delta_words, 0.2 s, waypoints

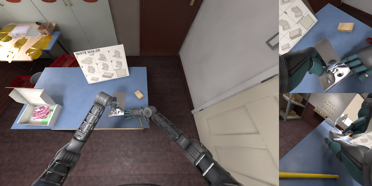R -63 843 182, -20 98 3, -97 -20 11, 29, tips 56 104 75, 27 144 96, 4 152 103, -18 145 97. L -198 734 226, 0 91 -42, 2 -42 -91, 0, tips 14 -40 126, 16 -53 126, 6 -45 64, -10 -42 57. Base. Head 0 64. Camera 1593, 0 90 44, 100 0 0

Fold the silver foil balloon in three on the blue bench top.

R right 8 up 7 near 1 tipright 1 close 3t500500500i500500500m500494506r500500500 L down 8 away 7 tipnear 3t501488496i502512496m500500501r500501501 B500500500
